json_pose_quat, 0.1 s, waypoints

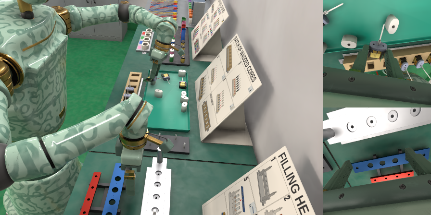R 508 -355 100, 0 0 -100, 0 -100 0, 110. L 514 204 89, -21 -15 -97, -25 -95 20, 34. Base. Camera 581 -816 678, -2 80 -60, 100 6 5
{"right": {"position": [0.508, -0.355, 0.100], "rotation": [0.000, -1.000, 0.000, 0.000], "gripper": 0.110}, "left": {"position": [0.514, 0.204, 0.089], "rotation": [0.088, 0.982, -0.137, -0.092], "gripper": 0.034}, "base": [0.000, 0.000, 0.000]}

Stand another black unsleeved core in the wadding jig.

{"left": {"position": [0.490, 0.198, 0.094], "rotation": [0.193, 0.935, -0.294, 0.050], "gripper": 0.028}}
